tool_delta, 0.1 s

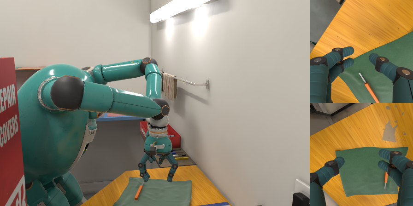R 10 427 943, -1 100 0, -98 -1 18, 61, tips 0 -39 145, 12 39 147, -12 38 147. L 6 492 1268, 6 100 7, 76 0 -65, 26, tips 0 22 145, 12 -21 147, -12 -21 147. Base. Camera 1276, 0 18 98, 100 0 0

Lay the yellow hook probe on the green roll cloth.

R500500500500500500501t500500500i500500500m500500501 L532490502500501511501t500500500i500500500m500500500 B500500500
